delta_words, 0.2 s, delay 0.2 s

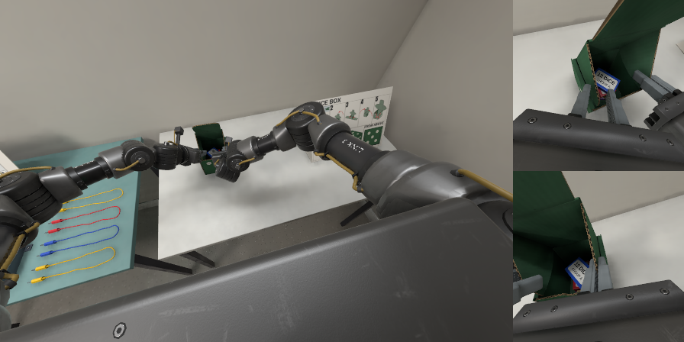R -140 620 521, -19 47 86, 98 1 21, 2. L -244 600 489, 24 71 67, 94 0 -34, 28. Base. Camera 755, 0 84 55, 100 0 0

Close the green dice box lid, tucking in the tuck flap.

R right 0 tipaway 0 close 2 L left 49 up 63 near 11 tipaway 5 cw 12 tipright 3 close 28 B500500500
